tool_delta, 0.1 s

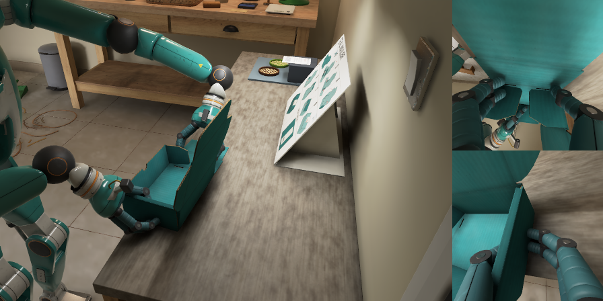R -151 563 546, 69 72 12, -12 28 -95, 5, tips 0 -16 144, 12 6 144, -12 6 142. L -70 561 777, -27 76 -59, 94 8 -33, 73, tips 0 46 145, 12 -44 146, -12 -44 147. Base. Camera 1383, 1 57 82, 100 -2 0

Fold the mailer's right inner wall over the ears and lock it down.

R491506513501505498495t500523488i500485492m500489496 L512501512500501501485t500497500i500513500m500500500
